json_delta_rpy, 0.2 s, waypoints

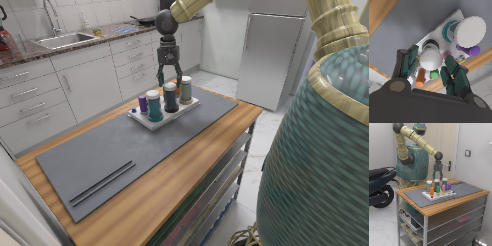R 680 -212 179, 0 1 -100, 89 45 1, 64. Base. Camera 168 403 546, 47 -65 -60, -82 -57 -2

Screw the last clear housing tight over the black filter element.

{"arm": {"position": {"x": -17.8, "y": 4.8, "z": 39.6}, "rotation": {"roll": -0.2, "pitch": 0.2, "yaw": 6.5}, "grip": 0.92}}
